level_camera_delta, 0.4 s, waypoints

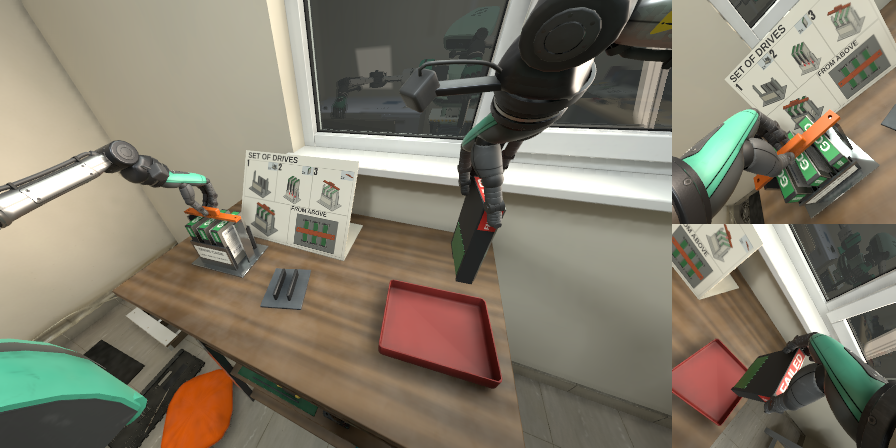R 201 183 283, 20 97 -12, 15 9 98, 89, tips 15 0 126, 21 97 125, 3 111 125, -13 108 122, -28 101 104. L -385 325 533, 3 100 4, -49 5 -87, 7, tips 16 -36 124, 20 -59 125, 2 -57 125, -13 -54 121, -28 -83 109. Base. Head 22 28. Camera 512, -4 60 80, 100 6 0

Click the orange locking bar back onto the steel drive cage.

R500498499500500500485t495543497i499499500m502467500r502480503 L498500502500499500493t498460478i499525488m502514493r501504498l500500500 B500500500
